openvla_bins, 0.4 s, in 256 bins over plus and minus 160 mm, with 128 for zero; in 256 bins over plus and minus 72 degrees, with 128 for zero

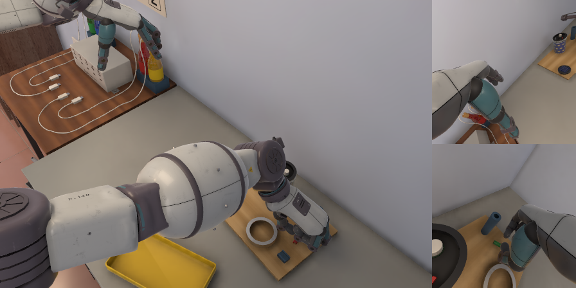R 190 217 845, 0 67 74, 84 40 -36, 4, tips 24 41 133, 26 76 135, 9 54 93. L -220 -220 929, 0 68 74, -92 29 -26, 119, tips 21 14 152, 30 -130 154, 6 -130 154. Camera 809, 0 -68 -74

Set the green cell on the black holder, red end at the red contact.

130 130 135 129 128 128 10 128 128 128 128 128 128 128 128 128 128 128 128 128 128 128 255 128 128 128 128 128 128 128 128 128
